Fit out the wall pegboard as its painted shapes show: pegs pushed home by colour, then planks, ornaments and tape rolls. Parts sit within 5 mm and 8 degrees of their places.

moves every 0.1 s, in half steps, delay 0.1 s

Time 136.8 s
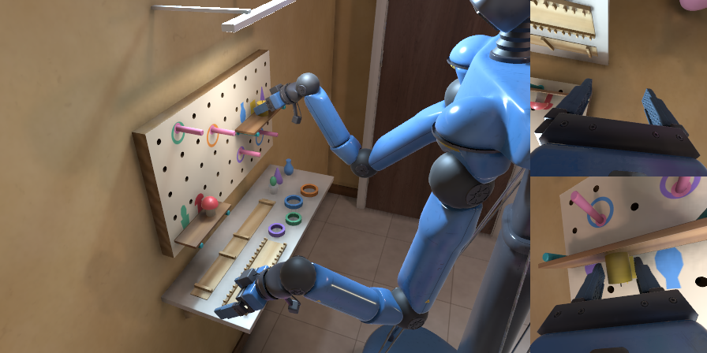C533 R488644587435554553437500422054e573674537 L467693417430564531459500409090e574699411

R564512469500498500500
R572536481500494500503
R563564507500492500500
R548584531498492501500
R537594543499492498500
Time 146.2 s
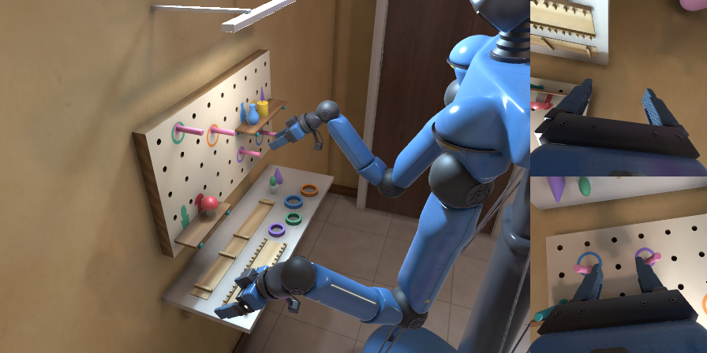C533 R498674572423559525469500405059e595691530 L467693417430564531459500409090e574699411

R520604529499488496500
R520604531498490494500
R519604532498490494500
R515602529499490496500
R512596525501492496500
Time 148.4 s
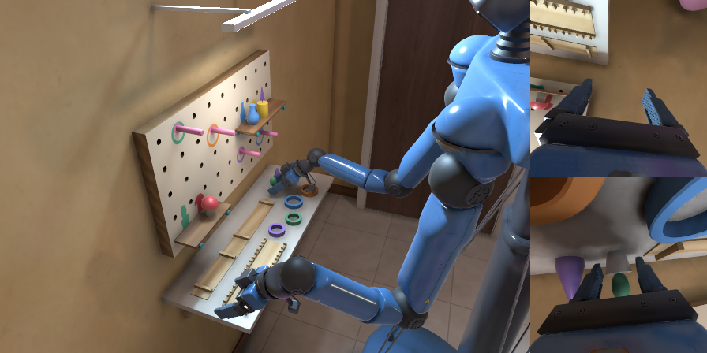C533 R493730587424564512484500401059e603693533 L467693417430564531459500409090e574699411

R500500500500500500476
R500500500
hold
hold
hold
hold
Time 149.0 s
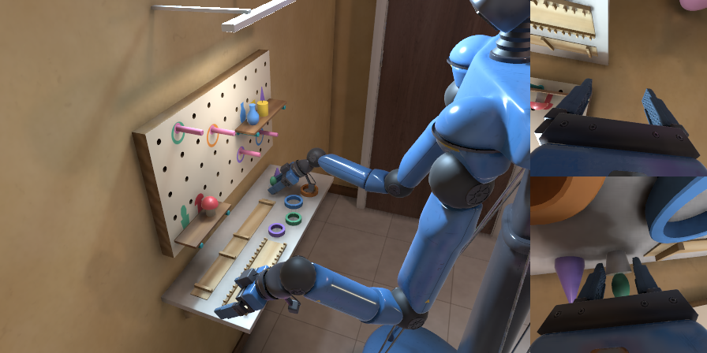C533 R493731587424564512484500401042e603693533 L467693417430564531459500409090e574699411

hold
hold
R500474494
R496446482
R491434459
R488436435
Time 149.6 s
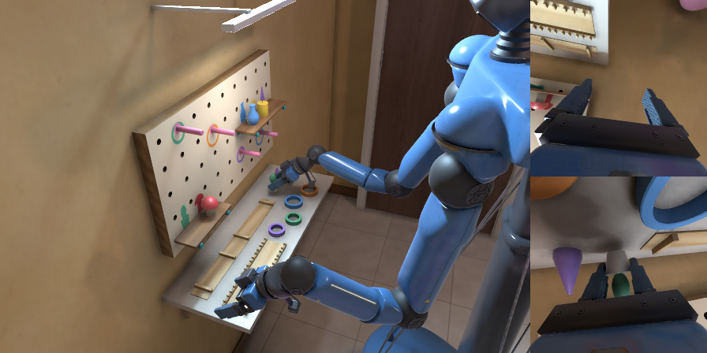C533 R493725585424564512484500401040e603693532 L467693417430564531459500409090e574699411

R486442416
R483452407
R480456404
R480458404
R477460402
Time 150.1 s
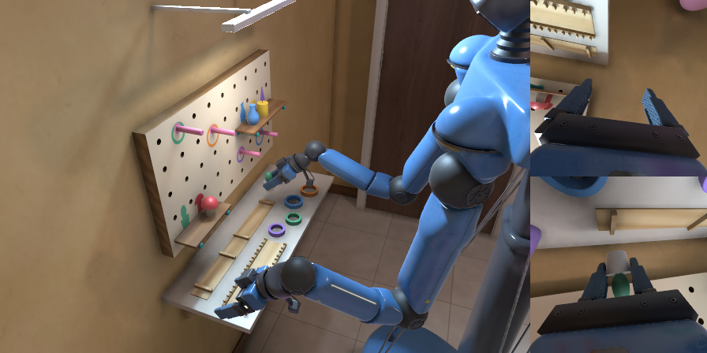C533 R489710563424564513484500401040e603695524 L467693416430564531459500409090e574699411

R475460403
R474460403
R473462402
R469462403
R467462403
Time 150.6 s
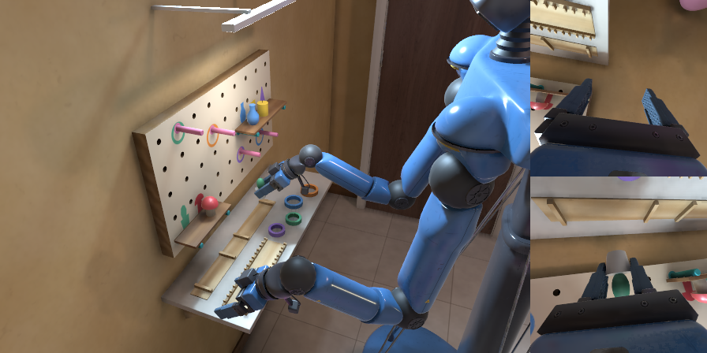C533 R482699536425564513484500401040e599694517 L467693417430564531459500409090e574699411

R467464403
R463464405
R461466405
R461466405
R460466406
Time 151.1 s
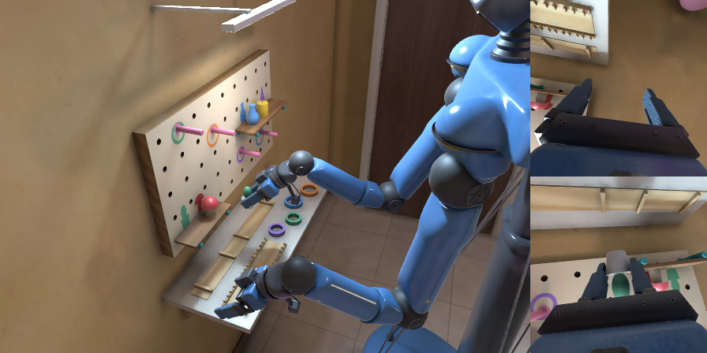C533 R472690509424564513484500401040e587689508 L467693417430564531459500409090e574699411

R456468407
R454470408
R453470410
R445474421
R436480436
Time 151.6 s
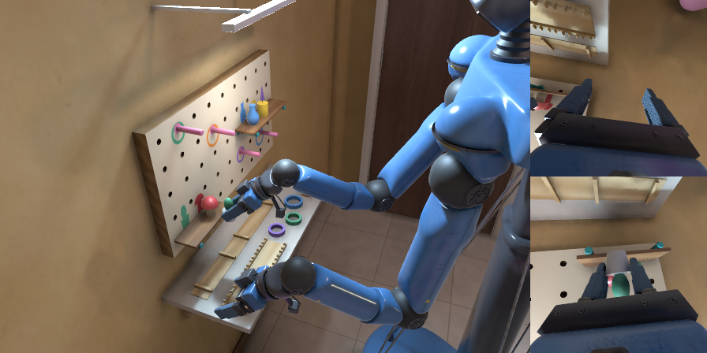C533 R460681484425564513484500401040e574678496 L467693417430564531459500409090e574699411

R430490465
R430500491
R442506508
R460504513
R480502510
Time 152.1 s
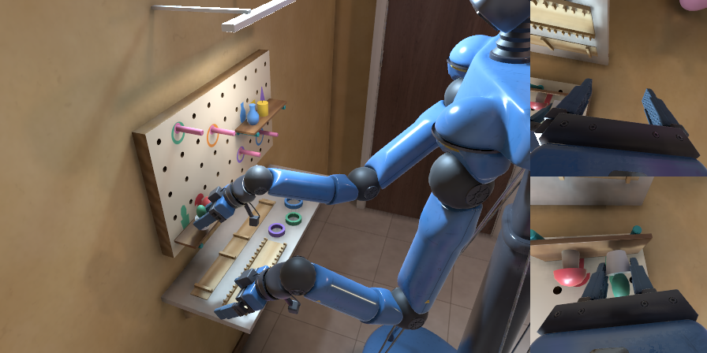C533 R442680475425564513484500401040e560662490 L467693416430564531459500409090e574699411

hold
hold
hold
R495510506
R490518507
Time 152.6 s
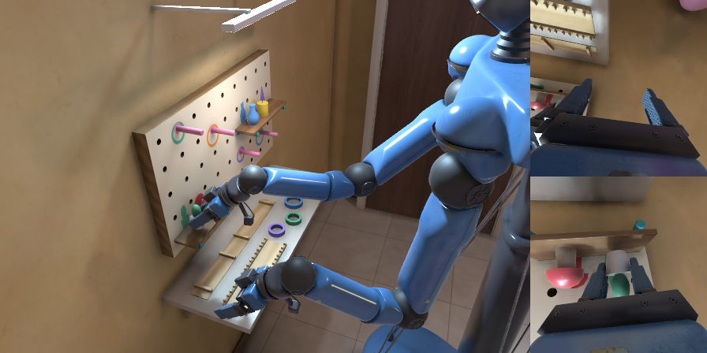C533 R439680476424564512484500401040e559660491 L467693416430564531459500409090e574699411

R491518505
R496514501
R500506500
R500502500500500500515
hold
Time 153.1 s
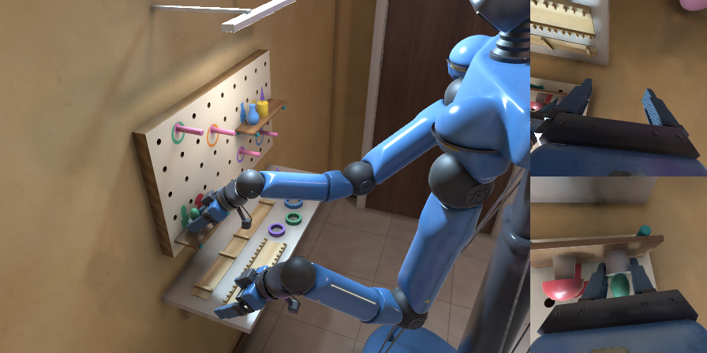C533 R437684477424564512484500401040e558659491 L467693417430564531459500409090e574699411

hold
hold
hold
R502498499
hold
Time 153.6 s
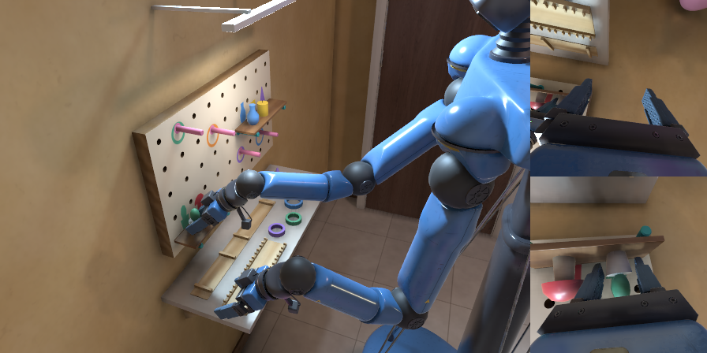C533 R437684477424564512484500401055e558659491 L467693417430564531459500409090e574699411

hold
hold
R526496496
R554492493
R575490491
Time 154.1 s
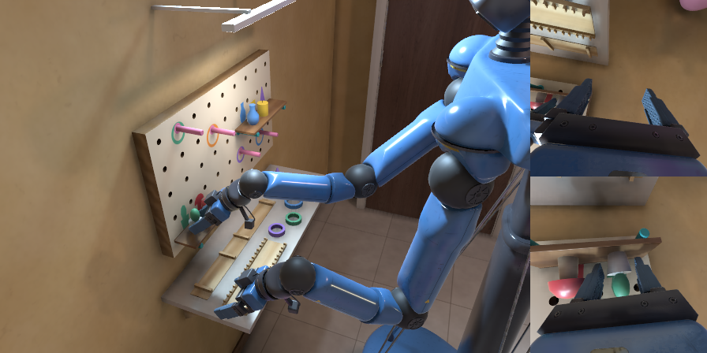C533 R441684477425564512484500401055e560661491 L467694417430565531459500409090e574699411

R583488497
R586494515500498500500
R583502537501496502500
R569514564
R552522584501496502500
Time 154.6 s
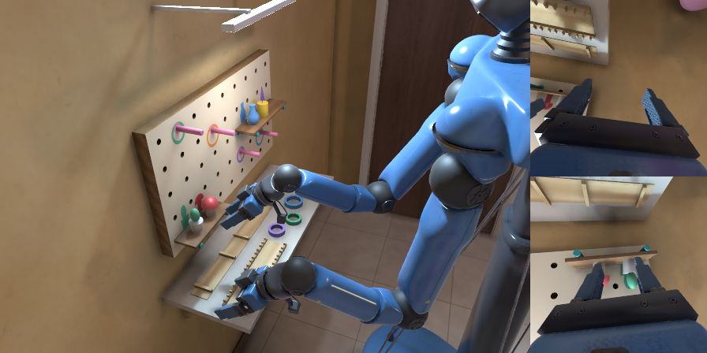C533 R463683481424564511486500401055e575679494 L467693416430564531459500409090e574699411

R541524596501494502500
R538526599501496502503
R537526597501496502500
R537526595501494502500
R535526596499494504500
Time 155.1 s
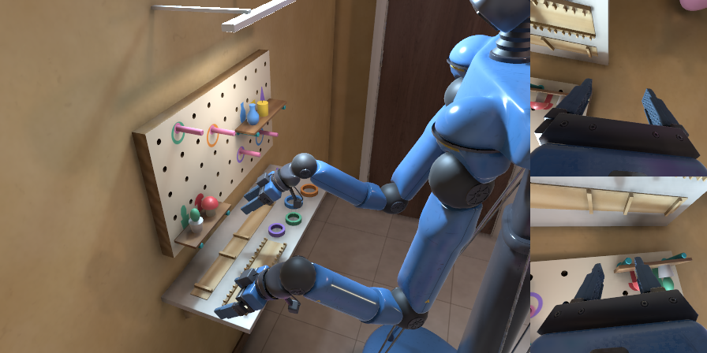C533 R475690507422562507491500400055e590690507 L467693417430564531459500409090e574699411

R535526598
R537526597501496502500
R537526595501494502500
R535526596501494504500
R535526596501496502500
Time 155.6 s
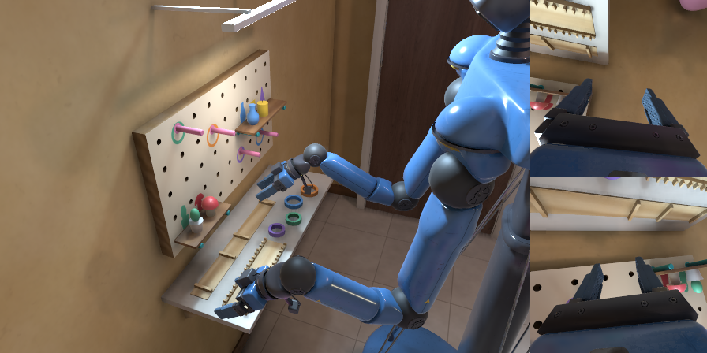C533 R485697534420560503496499400058e602695517 L467693417430564531459500409090e574699411

R537526595501496502500
R537526595501494502500
R537528595501494502500
R537528597501496502503
R535526598501496502500
